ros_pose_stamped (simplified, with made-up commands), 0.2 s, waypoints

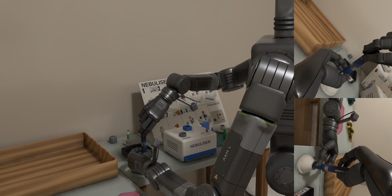R 474 -63 155, 63 6 -77, -10 99 0, 11, tips 16 32 124, 24 58 125, 6 58 125, -10 43 56, -22 42 51. L 478 -57 73, 16 -98 -10, -99 -16 0, 12, tips 17 -33 124, 24 -59 126, 7 -59 125, -11 -44 56, -22 -42 51. Base. Camera -38 1088 600, 38 -89 -25, -92 -38 -5
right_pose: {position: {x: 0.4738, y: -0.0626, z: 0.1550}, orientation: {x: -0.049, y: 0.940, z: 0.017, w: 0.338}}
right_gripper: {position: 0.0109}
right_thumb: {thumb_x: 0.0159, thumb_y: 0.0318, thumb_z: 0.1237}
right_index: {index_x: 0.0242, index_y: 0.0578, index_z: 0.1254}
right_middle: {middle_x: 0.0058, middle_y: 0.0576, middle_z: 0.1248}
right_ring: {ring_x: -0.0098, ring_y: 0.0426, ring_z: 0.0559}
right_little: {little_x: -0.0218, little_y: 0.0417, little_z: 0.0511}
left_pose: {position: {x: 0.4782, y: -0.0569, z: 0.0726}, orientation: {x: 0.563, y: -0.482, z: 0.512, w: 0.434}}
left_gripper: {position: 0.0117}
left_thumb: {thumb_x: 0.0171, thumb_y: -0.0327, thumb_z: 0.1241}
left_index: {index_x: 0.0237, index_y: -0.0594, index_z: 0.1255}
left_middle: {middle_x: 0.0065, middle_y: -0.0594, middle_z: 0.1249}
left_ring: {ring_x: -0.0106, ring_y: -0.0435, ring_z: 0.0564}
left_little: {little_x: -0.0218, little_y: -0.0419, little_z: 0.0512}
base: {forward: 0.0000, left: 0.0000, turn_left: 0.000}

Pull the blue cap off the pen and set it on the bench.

right_pose: {position: {x: 0.4747, y: -0.0620, z: 0.1621}, orientation: {x: -0.049, y: 0.939, z: 0.017, w: 0.341}}
right_gripper: {position: 0.0000}
right_thumb: {thumb_x: 0.0228, thumb_y: 0.0806, thumb_z: 0.0927}
right_index: {index_x: 0.0177, index_y: 0.0283, index_z: 0.1094}
right_middle: {middle_x: 0.0044, middle_y: 0.0326, middle_z: 0.1087}
right_ring: {ring_x: -0.0099, ring_y: 0.0427, ring_z: 0.0555}
right_little: {little_x: -0.0211, little_y: 0.0409, little_z: 0.0519}
left_pose: {position: {x: 0.4789, y: -0.0571, z: 0.0677}, orientation: {x: 0.565, y: -0.482, z: 0.509, w: 0.435}}
left_gripper: {position: 0.0004}
left_thumb: {thumb_x: 0.0225, thumb_y: -0.0811, thumb_z: 0.0922}
left_index: {index_x: 0.0182, index_y: -0.0328, index_z: 0.1117}
left_middle: {middle_x: 0.0051, middle_y: -0.0349, middle_z: 0.1101}
left_ring: {ring_x: -0.0102, ring_y: -0.0430, ring_z: 0.0560}
left_little: {little_x: -0.0220, little_y: -0.0418, little_z: 0.0516}
